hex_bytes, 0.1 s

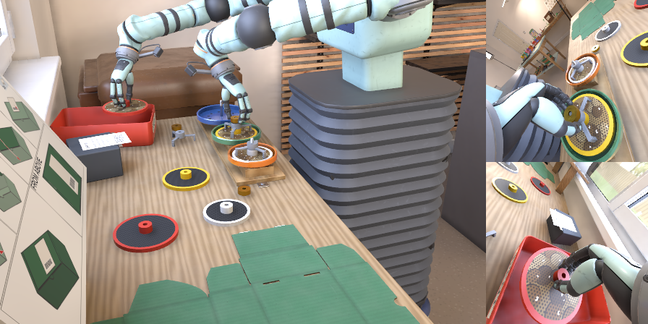R -341 423 1328, 0 100 0, -41 1 -91, 18, tips 13 23 105, 21 53 106, 5 53 105. L -27 441 1229, 0 100 0, -74 0 67, 31, tips 13 -17 104, 20 -61 105, 6 -61 105. Base. Camera 529, -1 42 91, 100 2 0

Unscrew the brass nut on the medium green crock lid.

800800800800800800F77800800800800800800800800800800800800800800800B448017F480080081280080080E800800800800
